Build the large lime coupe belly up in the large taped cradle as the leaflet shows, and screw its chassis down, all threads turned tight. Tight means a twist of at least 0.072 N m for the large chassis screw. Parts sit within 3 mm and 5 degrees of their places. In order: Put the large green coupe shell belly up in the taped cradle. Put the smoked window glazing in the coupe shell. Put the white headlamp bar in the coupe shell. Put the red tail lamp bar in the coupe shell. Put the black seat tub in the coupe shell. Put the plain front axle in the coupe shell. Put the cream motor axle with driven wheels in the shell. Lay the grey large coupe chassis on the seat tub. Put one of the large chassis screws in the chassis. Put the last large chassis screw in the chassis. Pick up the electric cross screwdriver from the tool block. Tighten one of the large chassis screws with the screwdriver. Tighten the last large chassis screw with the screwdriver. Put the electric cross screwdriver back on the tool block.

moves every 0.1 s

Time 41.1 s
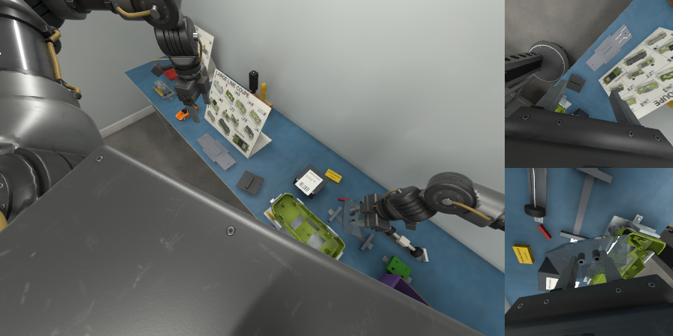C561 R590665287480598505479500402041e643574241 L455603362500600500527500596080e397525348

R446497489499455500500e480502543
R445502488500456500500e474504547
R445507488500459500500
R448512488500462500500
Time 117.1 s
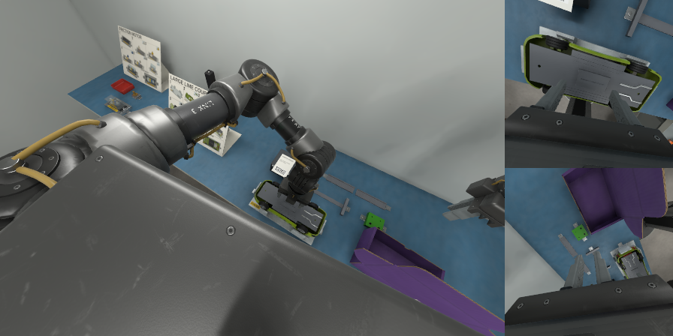C561 R626615279500600499419499441020e646523226 L534665305500600500588500453080e497568342

R509548513501524500500 L472457521500480500500
R510550514501527500500 L464462525500476500500
R510551514501529500500e503538516 L460465528500473500500
R510552514500531499500 L459467529499472500500
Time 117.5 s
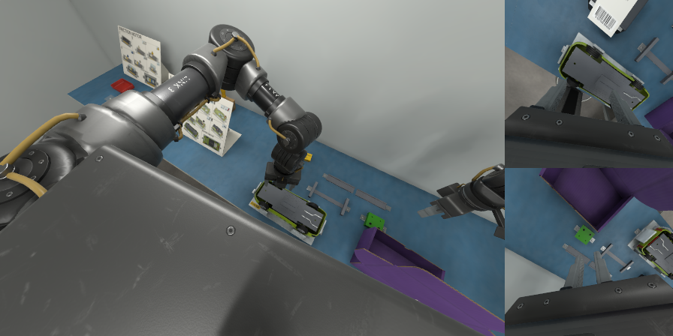C561 R631636284499600499403499474020e648536233 L520650315500600501599500485080e483556352

R510552513500532499500 L458469530499470501500
R510552514501531500500 L457470530499468501500e449466517
R510551514501530500500 L457471529500468501500e451461512
R510551513501529500500 L457470529500468501500e446463509
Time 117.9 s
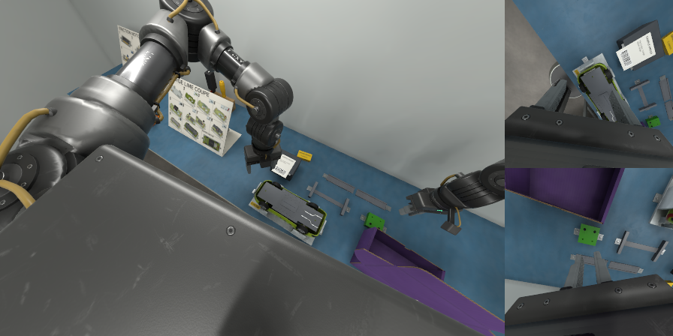C561 R635657289499600499401500517020e646550240 L503638327500600500596500528080e462543360

R510552512501528499500 L457469529500467500500e441471505
R509550512501525499500 L457470530500467500500e438475502
R507547511501522499500 L457470530500467500500e438477497
R505540508501517500500 L457471530499468501500e439479493
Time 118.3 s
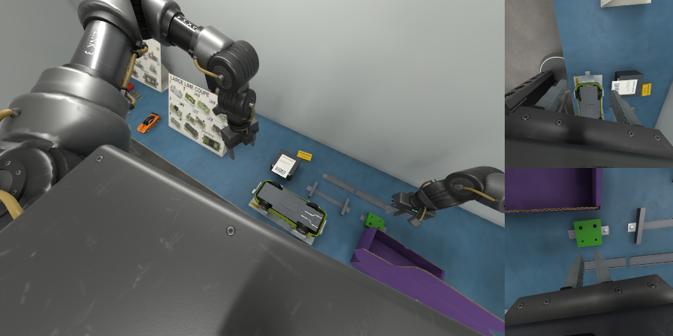C561 R638676294500600499412500548020e642565247 L486625339501600500573499568080e438532361

R503531504500511500500 L457471530499469501500
R502519503501506500500 L458470530500471501500e444478485
R501509501 L458470529501473500500e451475480
L459470528500475500500
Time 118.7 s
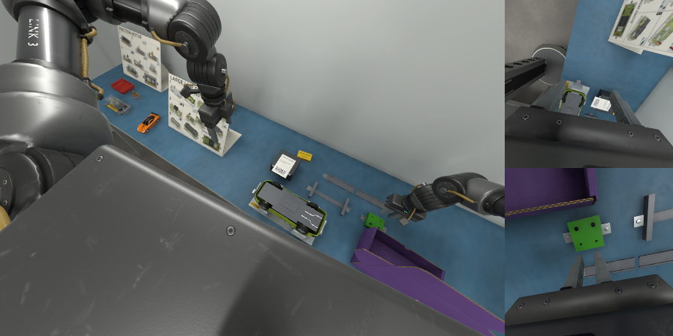C561 R639684295500600500416500555020e640572250 L469613352501600500541499591080e414524355

L461472527500477500500
L465476524500481501500e467486481
L472481520500487501500e479485484
L482487514500492501500
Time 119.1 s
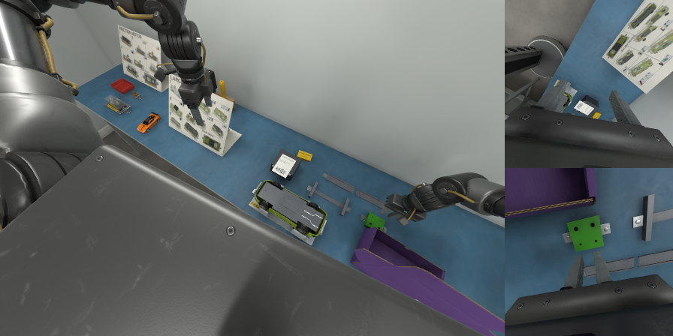C561 R639683295500600500416500555020e640572250 L456604361501600500518500598080e400518347

L492494506
R500500500 L499498501
hold
hold
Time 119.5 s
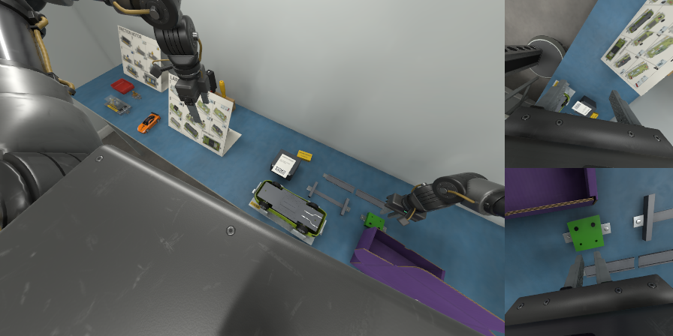C561 R639683295500600500416500555020e640572250 L455603362500600500516500599080e398518346

hold
hold
R497502488
R494505476 L500500500
R493510468
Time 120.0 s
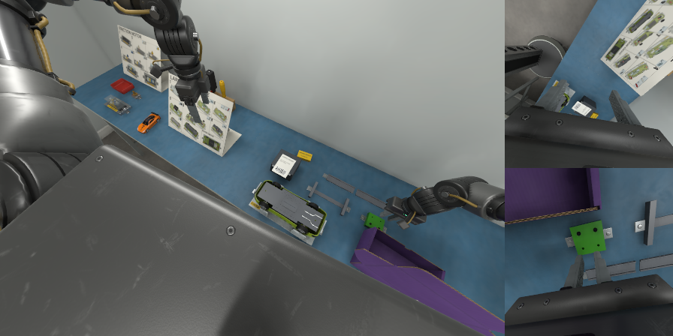C561 R638684290500600500416500555020e641572246 L455603362500600500517500599080e399517346

R493513471
R495517481e501508492
R498519492
R499517501
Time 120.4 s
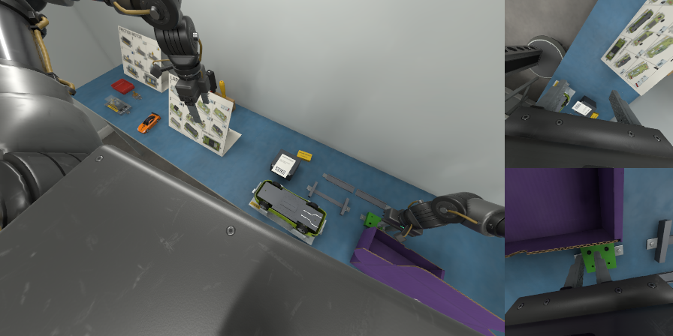C561 R636691283500600500416500555020e642575242 L455603362500600500517500599080e398518347

R500514501
R500510500
R500507499
R500504499
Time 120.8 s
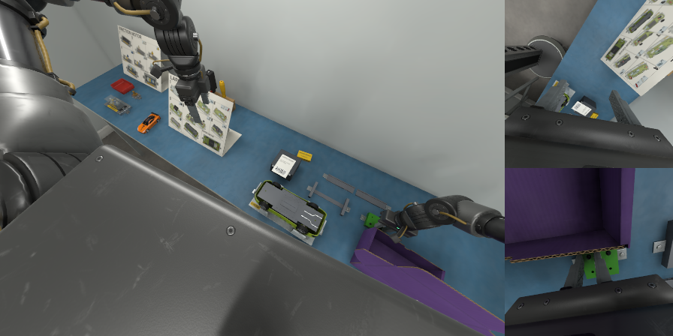C561 R636696283500600500416500555020e641579243 L455604362500600500517500599080e398518346

hold
hold
R500500500500500500480
hold
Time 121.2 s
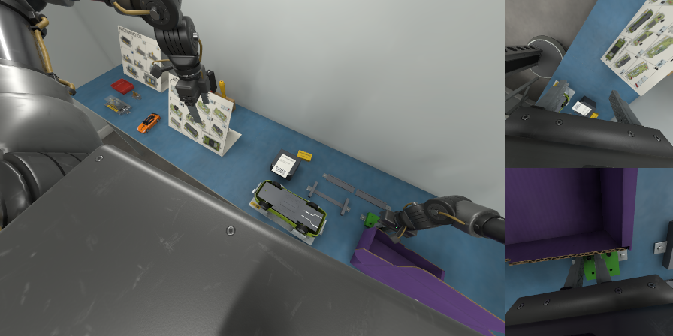C561 R636696283500600500416500555019e641579243 L455604362500600500517500599080e399518346

hold
R500500500
hold
hold
R500490500
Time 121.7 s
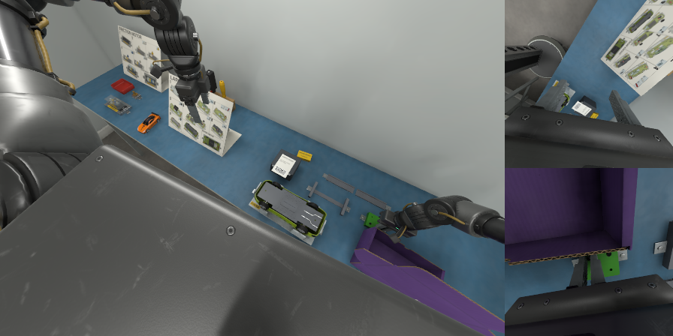C561 R636696283500600500416500555008e641579243 L455603362500600500517500599080e398518346

R498478501500498500500
R492467505500492500500
R484463511499485500500e504473508
R473465519499479500500e498475520
